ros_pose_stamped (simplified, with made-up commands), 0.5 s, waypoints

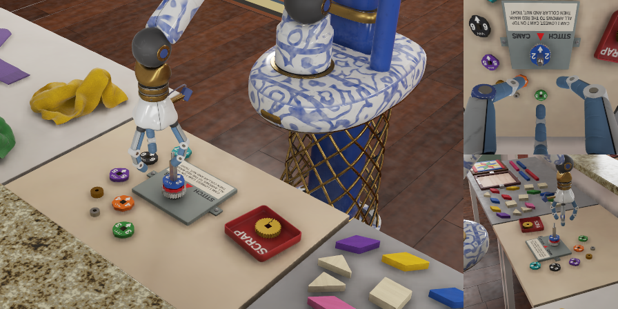R 570 10 136, 0 0 -100, 49 87 0, 59, tips 0 -38 146, 33 19 146, -33 19 146. Base. Camera 1387 925 980, -62 -54 -56, -66 75 2
pose: {position: {x: 0.5700, y: 0.0096, z: 0.1357}, orientation: {x: 0.255, y: 0.967, z: 0.001, w: 0.002}}
gripper: {position: 0.0593}
thumb: {thumb_x: 0.0000, thumb_y: -0.0377, thumb_z: 0.1463}
index: {index_x: 0.0326, index_y: 0.0188, index_z: 0.1462}
middle: {middle_x: -0.0326, middle_y: 0.0188, middle_z: 0.1464}
base: {forward: 0.0000, left: 0.0000, turn_left: 0.000}

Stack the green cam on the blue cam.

pose: {position: {x: 0.6695, y: 0.0111, z: 0.0478}, orientation: {x: 0.256, y: 0.967, z: 0.002, w: 0.005}}
gripper: {position: 0.0595}
thumb: {thumb_x: 0.0000, thumb_y: -0.0378, thumb_z: 0.1462}
index: {index_x: 0.0327, index_y: 0.0190, index_z: 0.1462}
middle: {middle_x: -0.0324, middle_y: 0.0192, middle_z: 0.1463}
base: {forward: -0.0001, left: 0.0000, turn_left: 0.000}
